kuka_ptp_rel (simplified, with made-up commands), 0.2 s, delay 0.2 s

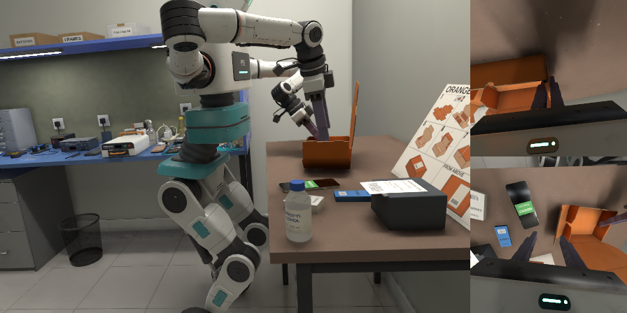R joints 123 63 -119 115 -71 67 -134, 438 -229 147, 14 30 -95, -1 95 30, 60. L joints 87 27 -109 131 -142 90 -68, 425 82 38, 61 1 -79, -1 100 0, 8. Torso joints 271. Base. Camera 492 -1135 303, -32 92 -23, 95 31 -8

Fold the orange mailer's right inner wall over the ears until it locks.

R: PTP_REL {A1 -4.15, A2 -0.85, A3 -1.85, A4 0.03, A5 -3.58, A6 -4.93, A7 0.56}
L: PTP_REL {A1 -0.12, A2 -0.06, A3 -0.12, A4 -0.08, A5 -0.18, A6 -0.03, A7 0.06}
L: GRIP(0.0)
SET_torso({t1 1.1})
